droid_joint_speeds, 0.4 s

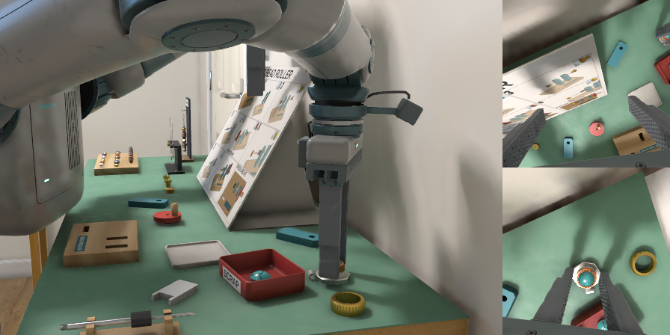R joints 109 37 -107 114 -78 79 -90, 542 -163 24, 0 0 -100, -28 -96 0, 40. L joints 120 29 -82 115 124 -98 91, 434 87 235, 0 0 -100, 0 -100 0, 128. Torso joints 576. Camera 468 -824 275, -5 98 -19, 100 5 0

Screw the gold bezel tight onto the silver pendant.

[0.02, 0.01, 0.02, -0.01, 0.03, 0.03, -0.06, 0.69, 0.00, 0.00, 0.00, 0.00, 0.00, 0.00, 0.00, 0.00, 0.000]
